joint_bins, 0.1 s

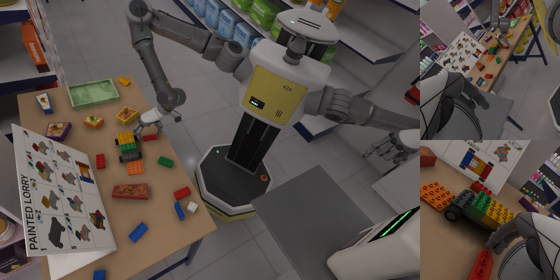R joints 85 90 -113 138 -144 75 -56, 413 -408 24, 3 -3 -100, 76 -65 5, 72, tips 11 7 134, 26 95 135, 6 96 135, -11 44 72. L joints -35 86 88 131 145 -94 -16, 269 399 378, 0 0 -100, -42 91 0, 55, tips 11 -2 134, 16 -100 136, 7 -47 80, -11 -44 71. Torso joints 614. Base. Camera 923 55 867, -60 -20 -77, -49 86 16

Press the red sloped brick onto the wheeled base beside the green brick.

128 128 128 128 128 128 128 150 128 129 128 128 128 128 128 128 128 128 128 128 128 128 128 128 128 128 128 135 128 128 128 128 128 128 128 128 128 128 128 128 128 128 128 128
